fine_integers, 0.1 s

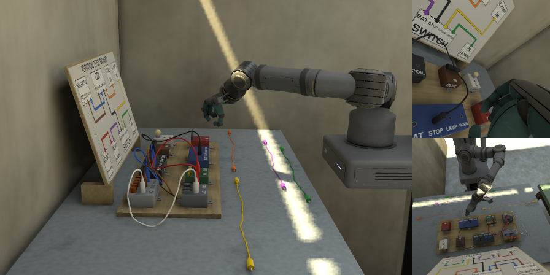R 530 -24 149, 7 -22 -97, 61 -77 22, 12, tips 14 22 91, 14 57 92, 5 36 62. Base. Camera 536 1353 470, 1 -97 -26, -100 -1 1
52995,-2367,14914,27505,9438,-62,1198,1419,2200,9066,1425,5680,9157,487,3637,6182,0,0,0

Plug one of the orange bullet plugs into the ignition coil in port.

51791,-10028,14895,26067,9924,-1997,1187,1410,2212,9070,1443,5667,9147,471,3644,6199,-3,3,0
